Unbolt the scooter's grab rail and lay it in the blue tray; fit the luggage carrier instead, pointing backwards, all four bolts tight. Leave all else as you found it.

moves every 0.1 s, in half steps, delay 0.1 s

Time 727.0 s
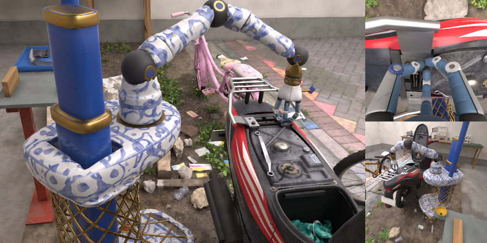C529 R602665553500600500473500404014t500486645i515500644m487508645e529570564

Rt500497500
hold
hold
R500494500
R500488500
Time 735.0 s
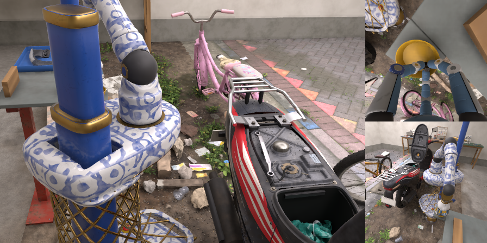C529 R405670629500600500458500591008t500490644i511504645m488506645e430555573

Ri490497495
hold
hold
R502488499500494500500
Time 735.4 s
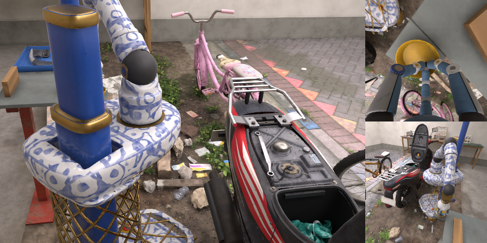C529 R405670629500600500458500591008t500490645i511505645m488506645e430555573

R504472499501490502500
R510452496507488502500
R516432491512486505500
R525414486519486507500
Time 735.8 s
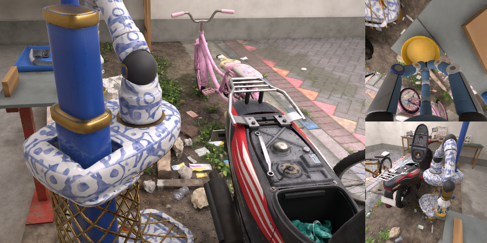C529 R407660628498600505450495587008t500490645i511505645m488506645e434546568

R535404485526486509500
R550410481529484506500
R564428479530484504500
R581448477528486499500i490498495
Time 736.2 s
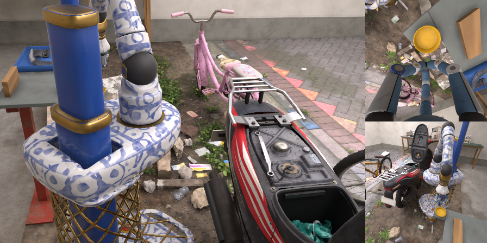C529 R417641625491596526442474577008t500490645i511505645m488506645e447530551

R594466480529488496500
R604480486528488492500
R610488492525486486500
R613492500520488483500
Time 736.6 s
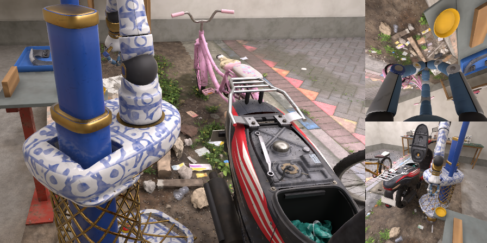C529 R439636622492589545432463563008t500490645i510505645m487506645e458522539

R614492507514490480500
R614492510506488476500
R616492508500488476500
R617494504499490477500
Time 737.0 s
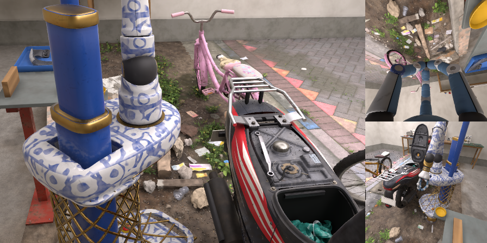C529 R464634623502587550422470555008t500490645i510505645m487506645e465521536

R618494499499490477500
R616494490496490477500
R615494483494488478500
R612496477493488477500
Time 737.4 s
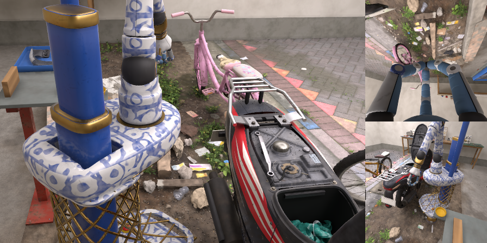C529 R490633621512587548413485548008t500490645i510505645m487506645e472521535

R611498470493490477500
R610498463492490478500
R611500457490488479500
R608500451490488479500i490499496m513493493
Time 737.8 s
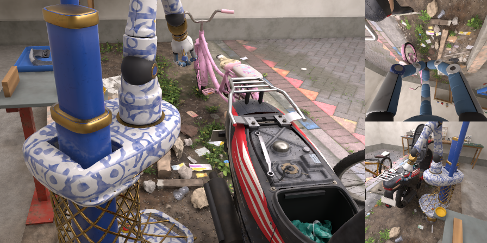C529 R514633613522587545409502540008t500490645i510505645m487506645e477521534

R602500446489488481500
R598500439486490483500
R597502435481490487500t500505497
R592502429475488493500i490498495e526506496
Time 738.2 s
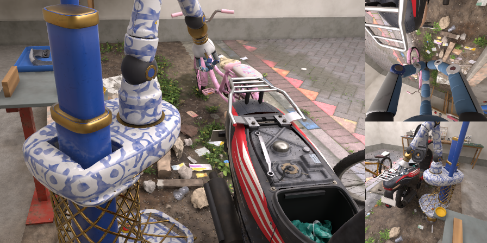C529 R538634598529589535406519530008t500490644i510506645m487506645e483521531

R590502424470486499500e528508499
R584504420470486505500m513494492e538510501
R581506416471488509500
R573510416472486514500
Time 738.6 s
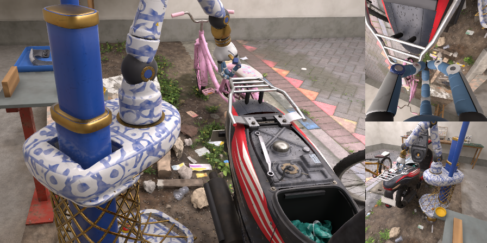C529 R556635580521596518403519516008t500490644i510506645m488506645e491523530

R564518421475486517500
R553530430477486520500
R544540441479486521500
R533550453484486519500
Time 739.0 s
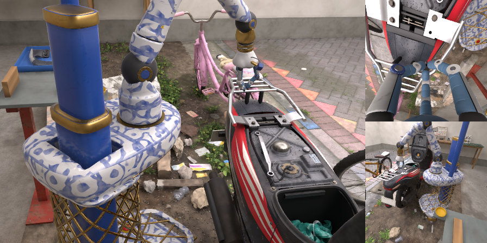C529 R566642565505600503400505503008t500490644i510506645m488506645e506529532

R525558465491486514500
R518556471494486508500
R513546478498488501500
R507532486
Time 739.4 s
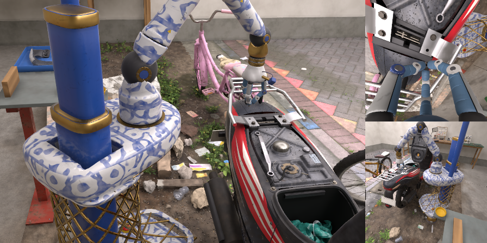C529 R569653560499600500400499494008t500490644i510506645m488506645e516536532

R505520490
R502510496499500498500
hold
hold
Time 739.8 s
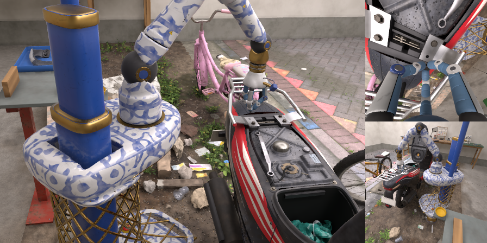C529 R570655558500600500400500493008t500490644i510506645m488506645e518537533

R500500500
hold
hold
Rt500504498i490497495m514495492
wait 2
